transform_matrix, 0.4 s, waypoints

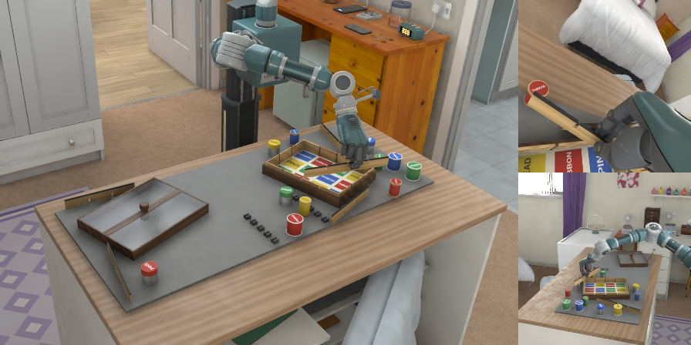R 704 -126 1053, 1 -2 -100, 96 -27 2, 0, tips 15 40 124, 23 53 126, 6 54 126, -10 43 56, -22 42 51. Base. Camera 1774 -1194 1913, -70 49 -52, 55 83 4
matrix: 0.272 0.962 0.014 0.704 0.962 -0.272 -0.017 -0.126 -0.012 0.018 -1.000 1.053; gripper: 0.000; thumb: 0.015 0.040 0.124; index: 0.023 0.053 0.126; middle: 0.006 0.054 0.126; ring: -0.010 0.043 0.056; little: -0.022 0.042 0.051
base: 0.000 0.000 0.000

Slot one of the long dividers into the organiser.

matrix: 0.667 0.745 0.015 0.662 0.744 -0.666 -0.043 -0.149 -0.022 0.040 -0.999 1.051; thumb: 0.016 0.055 0.119; index: 0.021 0.045 0.122; middle: 0.006 0.047 0.122; ring: -0.011 0.044 0.055; little: -0.021 0.041 0.052
